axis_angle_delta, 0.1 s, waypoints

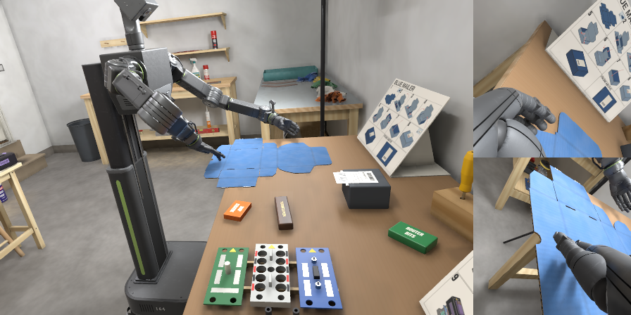R 285 -84 877, -4 -6 -100, 61 79 -7, 18, tips 47 87 63, 22 118 84, 8 116 97, -15 122 82, -33 104 70. L 643 196 938, 20 -98 -4, -89 -20 41, 65, tips 13 -1 105, 18 -78 106, 3 -78 105, -10 -79 102, -23 -79 90. Base. Camera 619 -1187 1360, -16 91 -38, 99 14 -10

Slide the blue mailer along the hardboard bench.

right position: -2.2 -1.1 -1.2; rotation: -0.76 0.58 0.30 5.3; gripper: 2.4; thumb: -0.1 0.0 0.0; index: 0.0 0.2 -0.2; middle: -0.5 1.2 -1.1; ring: 0.0 -0.2 0.2; little: 0.0 0.0 0.0
left position: 0.0 -0.1 -0.5; rotation: 0.00 0.15 0.99 0.5; gripper: 6.5; thumb: 0.0 0.0 0.0; index: 0.0 0.1 0.0; middle: 0.0 0.0 0.0; ring: 0.0 0.0 0.0; little: 0.0 -0.1 -0.1
base: 0.0 0.1 0.0
